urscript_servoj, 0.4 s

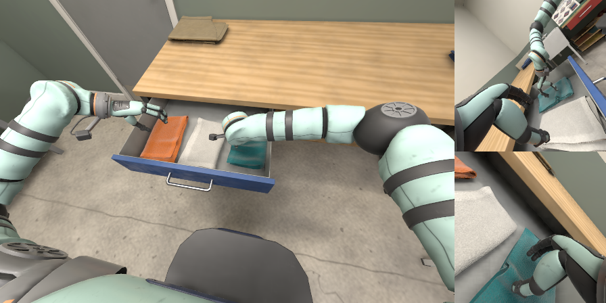R joints 97 21 -92 87 72 -86 125, 539 67 721, -6 0 -100, 100 0 -6, 50, tips 13 8 104, 18 71 106, 3 71 106. L joints 10 70 14 113 134 -74 -27, 454 312 872, 15 -30 -94, -42 84 -34, 53, tips 13 -6 105, 18 -72 105, 4 -72 105. Torso joints 141. Base. Head 12 46. Camera 206 18 1230, 47 14 -87, 19 -98 -5
servoj([1.6874, 0.3600, -1.6124, 1.5099, 1.2597, -1.4967, 2.1788]) # right
rq_move(95) # right
set_thumb([0.013, 0.008, 0.104]) # right
set_index([0.018, 0.071, 0.106]) # right
set_middle([0.003, 0.071, 0.106]) # right
servoj([0.1761, 1.2294, 0.2448, 1.9806, 2.3435, -1.2923, -0.4638]) # left
rq_move(86) # left
set_thumb([0.013, -0.006, 0.105]) # left
set_index([0.018, -0.072, 0.105]) # left
set_middle([0.004, -0.072, 0.105]) # left
set_torso([0.141])
set_base([0.000, 0.000, 0.0000])
set_head([0.2009, 0.7996])

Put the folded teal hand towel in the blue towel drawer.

servoj([1.6610, 0.3330, -1.6422, 1.5356, 1.1900, -1.5255, 2.2649]) # right
rq_move(94) # right
set_thumb([0.012, 0.008, 0.104]) # right
set_middle([0.003, 0.071, 0.105]) # right
set_base([0.000, 0.000, 0.0001])
